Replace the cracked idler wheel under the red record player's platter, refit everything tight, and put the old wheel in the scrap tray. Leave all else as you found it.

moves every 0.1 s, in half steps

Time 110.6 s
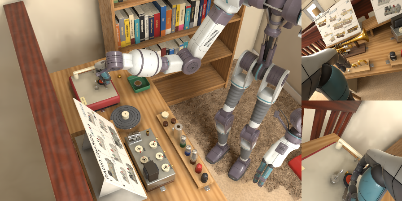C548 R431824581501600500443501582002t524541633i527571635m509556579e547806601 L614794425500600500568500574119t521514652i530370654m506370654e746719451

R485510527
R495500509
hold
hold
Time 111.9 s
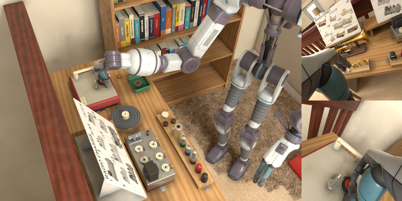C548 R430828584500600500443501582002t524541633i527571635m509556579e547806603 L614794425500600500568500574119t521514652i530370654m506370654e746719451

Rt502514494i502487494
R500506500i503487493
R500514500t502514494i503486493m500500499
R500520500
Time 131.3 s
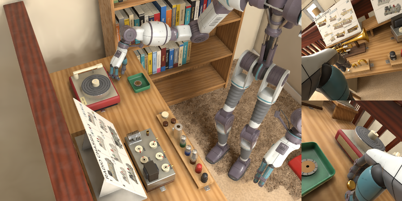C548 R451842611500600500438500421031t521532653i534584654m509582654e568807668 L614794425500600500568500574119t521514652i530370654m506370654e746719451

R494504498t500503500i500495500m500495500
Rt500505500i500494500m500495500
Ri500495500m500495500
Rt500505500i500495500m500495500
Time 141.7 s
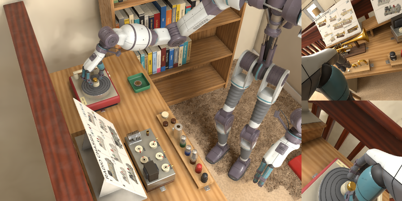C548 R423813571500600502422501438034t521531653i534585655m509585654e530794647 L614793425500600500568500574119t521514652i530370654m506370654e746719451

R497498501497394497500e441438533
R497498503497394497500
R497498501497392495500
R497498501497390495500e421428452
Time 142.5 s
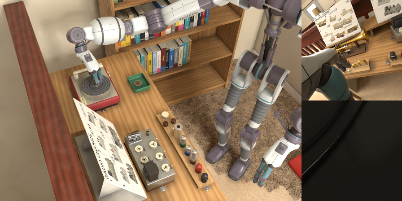C548 R422812571499600499554500416034t521531653i534585655m509585654e501765635 L614794425500600500568500574119t521514652i530370654m506370654e746719451

R499494502503420497500
R500492500503462499500
hold
R501500503503500499500
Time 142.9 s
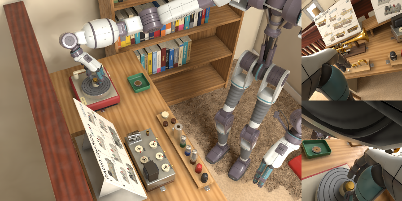C548 R422812571500600499586500449034t521531653i534585655m509585654e496757626 L614794424500600500568500574119t521514652i530370654m506370654e746719451

R499500502
hold
hold
hold
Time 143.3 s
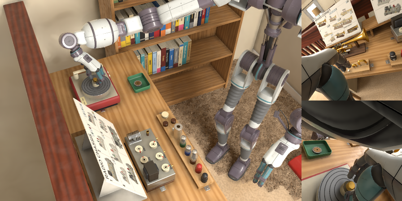C548 R422812571500600500586500448034t521531653i534585655m509585654e496757625 L614794424500600500568500574119t521514652i530370654m506370654e746719451

R500498500t500501500i500498500m500498500
Rt500504500i500495500m500495500
Rt500504500i500495500
Rt500504500i500495500m500495500
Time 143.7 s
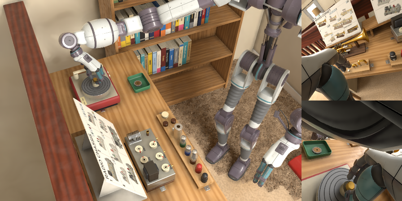C548 R422812571500600500586500448027t521534653i534581655m509581654e496757625 L614794425500600500568500574119t521514652i530370654m506370654e746719451

Rt500504500i500495500m500495500
Rt500504500i500495500m500495500
Rt500504500i500495500m500495500
Rt500499500i500495500m500495500
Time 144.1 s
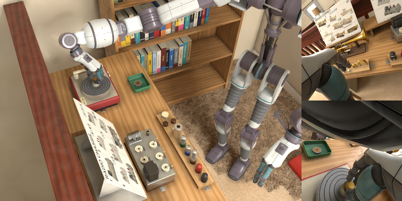C548 R422812571500600500586500448018t522537653i534576655m509575655e496757625 L614794425500600500568500574119t521514652i530370654m506370654e746719451

Ri500499500m500495500
Rt500505499i499497499m500499499
Rt501513497i499495498m500497498
Rt501517496i499493498m500495497
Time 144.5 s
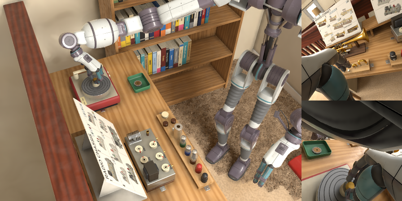C548 R422812571500600500586500448016t521538653i534574655m509573655e496757625 L614794424500600500568500574119t521514652i530370654m506370654e746719451

R500500500500504500500
R500500500500524500500i499492497m500494497e506508532
R500502500500548500500i498492497e515518562
R502504501499574502500t502515495
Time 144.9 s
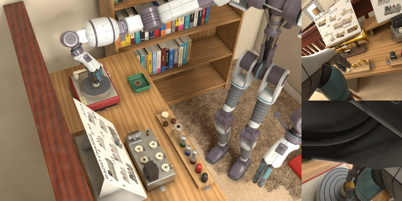C548 R422812571501600501575500434014t521539653i534574655m509573654e497758631 L614794424500600500568500574119t521514652i530370654m506370654e746719451

R502504501497594501500t502517495i498491497m499493497e550554603
R500504500496602501500
R500502500495604503500
R501504496497604503500m500494498e578580564
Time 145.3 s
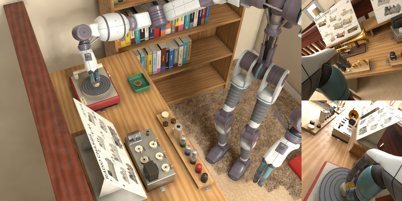C548 R422812572501600501515501401014t521539653i534573654m508572654e508769652 L614794425500600500568500574119t521514652i530370654m506370654e746719451

R501504496497604503500e583592528
R501504498497602503500
R501504498497600503500e566564510
R501504498499600502500
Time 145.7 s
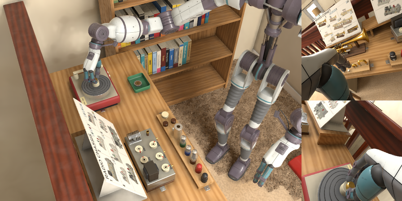C548 R422812572501600500445501417014t520538653i534573654m509572654e523784656 L614794425500600500568500574119t521514652i530370654m506370654e746719451

R501502496499602502500
R501502496501604504500e543558441
R501502496501608503500
R501502496501612503500t504518495i498493498
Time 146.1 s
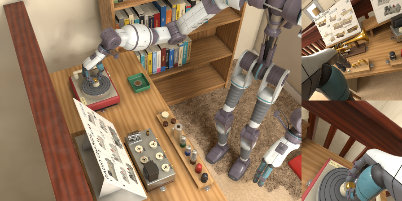C548 R422812572502600499403501476014t520539653i534573654m509573654e531796645 L614794425500600500568500574119t521514652i530370654m506370654e746719451

R501502496501614503500
R501502496504614501500
R499502496504614501500
R499502497504614499500e477476368
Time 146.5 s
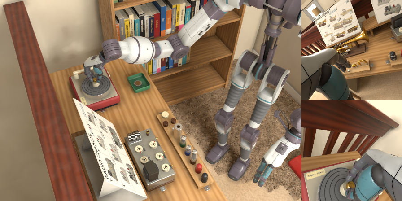C548 R423812572501600498416502555014t521539653i534574655m509573654e533799619 L614793425500600500568500574119t521514652i530370654m506370654e746719451

R499502497504614499500
R498500499504608499500e474452358
R501500498504570499500
hold
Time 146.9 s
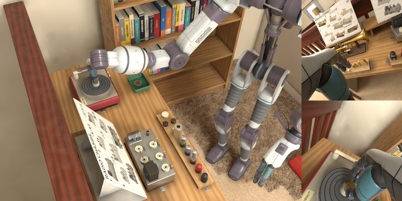C548 R423813572500600498471502596014t521540653i534574655m509573655e529792595 L614794424500600500568500574119t521514652i530370654m506370654e746719451

hold
hold
hold
hold
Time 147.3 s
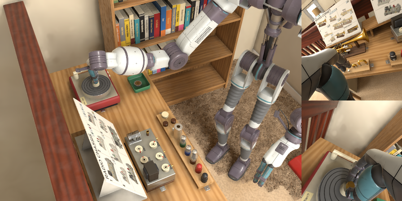C548 R423813572500600499473501596014t521540653i534574655m509573654e528791594 L614793425500600500568500574119t521514652i530370654m506370654e746719451

Rt502508498i499495499m500496499e506500487
R498502499500496500500t500499500i500499500m500499500
R498502499500492500500i500501500m500501500e509504492
R500502500500488500500
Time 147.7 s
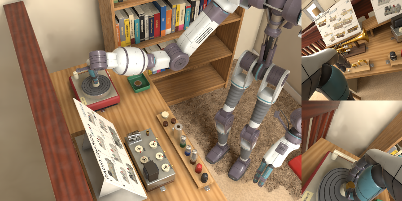C548 R423813572500600500470501596017t521538653i534575655m509574655e529792592 L614794425500600500568500574119t521514652i530370654m506370654e746719451

R500502500500472500500t500500499i500501500m500502500
R498502499502452501500t500499500i500501500
R498502499500424500500t500495500i500505500m500505500
R500500500500402500500t500491500i500509499m500511499e528542606
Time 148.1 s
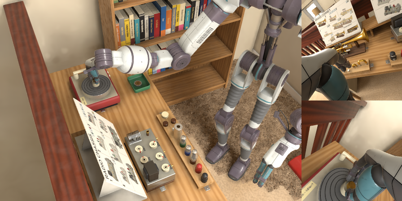C548 R422813571501600500440500580021t521536653i534578655m509577655e533797601 L614794424500600500568500574119t521514652i530370654m506370654e746719451

R501500503500390500500t500494500m500511499
R501500503498388499500t500498500m500506500
R499500502496388499500m501500500
R500500500496388499500e494488625
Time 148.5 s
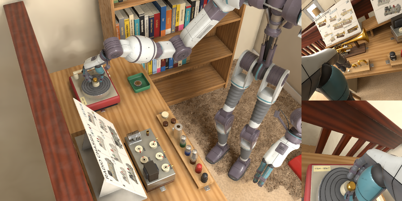C548 R422813572501600502401500513035t521531653i534585654m509587654e536802626 L614793425500600500568500574119t521514652i530370654m506370654e746719451

R500500500496388499500
R499498502494390498500m500499500
R497500503495392496500
R497498503495392496500e450444555
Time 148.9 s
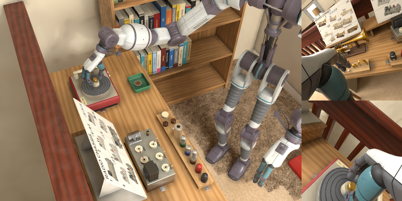C548 R423813571500600502422501437034t521531653i534585654m509585654e530793648 L614794425500600500568500574119t521514652i530370654m506370654e746719451

R497498501495394496500
R497498501497394497500
R497498501497392497500e428434476
R497498501497390495500
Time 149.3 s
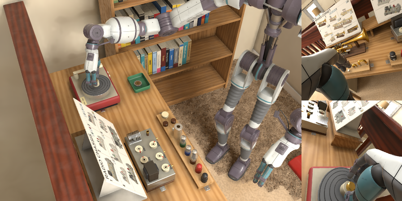C548 R422812571499600501489501401034t521531653i534585654m509585654e516780650 L614794425500600500568500574119t521514652i530370654m506370654e746719451

R499498502499392496500
R497496501501394496500
R499496502501394496500
R500494500501394496500
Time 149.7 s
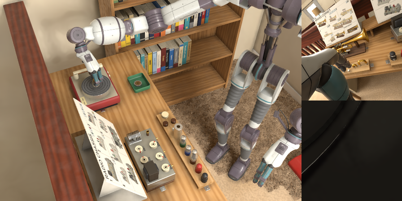C548 R422813571499600499562500421034t521531653i534585654m509585654e502765635 L614794425500600500568500574119t521514652i530370654m506370654e746719451

R500494500503420497500
R500494500503462497500
hold
hold
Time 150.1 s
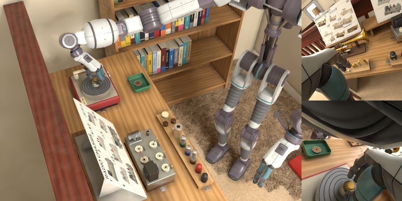C548 R422812571500600499586499448034t521531653i534585654m509585654e496757626 L614794424500600500568500574119t521514652i530370654m506370654e746719451

hold
Rt500503500i500497500m500497500
Rt500505500i500496500m500496500
Ri500496500m500495500
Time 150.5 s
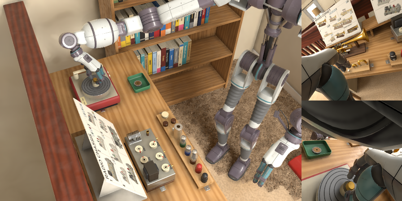C548 R422812571500600500585499448029t521533653i534583654m509582654e496757625 L614794425500600500568500574119t521514652i530370654m506370654e746719451

Rt500504500i500496500m500495500
Rt500503500i500496500m500495500
Rt500504500i500495500m500495500
Rt500499500i500495500m500495500
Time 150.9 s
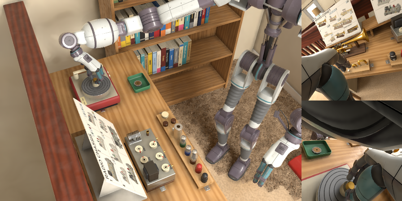C548 R422812571500600500585499448020t521537653i534578654m509576654e496756625 L614794425500600500568500574119t521514652i530370654m506370654e746719451

Ri500495500m500495500
R500500500i500495500m499500500
Rt501504499i499499499m499499499
Rt501511498i499497499m499496498
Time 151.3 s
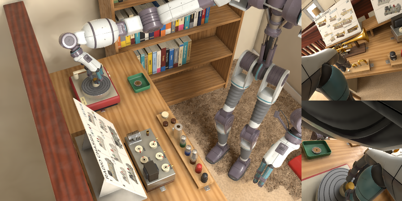C548 R422812571501600500585499448017t521537653i534574654m509574654e496756625 L614794424500600500568500574119t521514652i530370654m506370654e746719451

Rt501513497i499496498m500495498
R498500499500512500500t501509498
R500500500500534500500t501510498i499494498m500495498e511514544
R500502500499562502500e521526581
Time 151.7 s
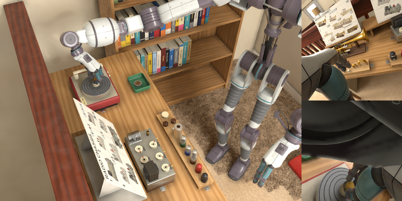C548 R422812571500600500576500435015t521538653i534574654m509572654e497758629 L614794424500600500568500574119t521514652i530370654m506370654e746719451

R500502500499586502500
R501502503497600501500t501512496i498493498m500495498
R502504501496604501500t501514496
R501504498496602501500t502515496m500494498e568566586
